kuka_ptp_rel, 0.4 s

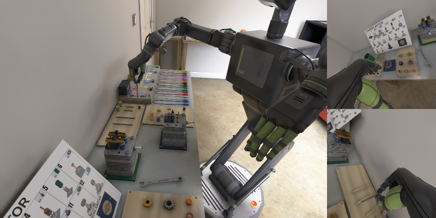R joints 109 68 -108 111 67 -54 45, 525 -302 233, 10 0 -99, 99 12 10, 0, tips 16 38 124, 17 54 125, 7 45 62, -10 42 56, -22 42 51. L joints 54 71 -16 123 76 -102 37, 405 343 339, 0 0 -100, -100 0 0, 96, tips 15 12 123, 21 -106 124, 4 -106 125, -13 -107 122, -28 -104 102. Torso joints 444. Base. Camera 780 530 652, -36 -74 -56, -90 43 2

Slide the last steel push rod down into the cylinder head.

R: PTP_REL {A1 1.82, A2 -2.00, A3 0.54, A4 0.33, A5 20.86, A6 6.21, A7 -30.78}
L: PTP_REL {A1 0.11, A2 -0.04, A3 -0.03, A4 -0.02, A5 0.01, A6 -0.08, A7 0.00}
